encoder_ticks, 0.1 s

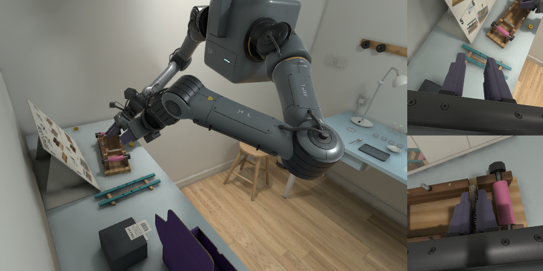R joints -6 48 -36 100 5 -34 -126, 463 -324 77, 70 0 -71, 1 -100 0, 11. L joints 35 62 -41 126 -57 -11 -106, 446 150 349, 35 -61 -71, -86 -50 0, 30. Torso joints 721. Base. Camera 560 805 765, -42 -75 -52, -90 43 10
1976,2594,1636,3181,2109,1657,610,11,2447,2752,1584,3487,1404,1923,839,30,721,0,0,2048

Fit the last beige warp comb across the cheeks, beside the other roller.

1976,2593,1635,3178,2110,1659,610,26,2447,2752,1584,3487,1404,1923,839,30,721,0,0,2048
